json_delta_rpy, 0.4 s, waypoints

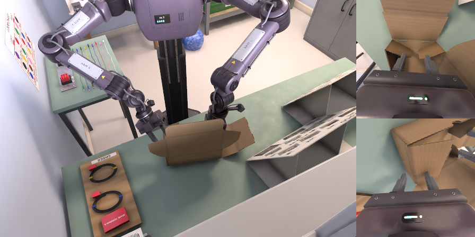R 531 -102 943, 48 42 -77, 2 87 49, 50. L 527 106 931, 4 -11 -99, 100 -2 5, 50. Base. Camera 1094 -66 1764, -63 4 -78, 13 99 -6

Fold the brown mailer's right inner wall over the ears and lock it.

{"right": {"position": {"x": 5.6, "y": 8.0, "z": -42.8}, "rotation": {"roll": -17.5, "pitch": 0.5, "yaw": -0.3}, "grip": 0.40}, "left": {"position": {"x": -2.1, "y": 3.1, "z": -11.0}, "rotation": {"roll": 0.4, "pitch": 0.5, "yaw": 0.0}, "grip": 0.46}}
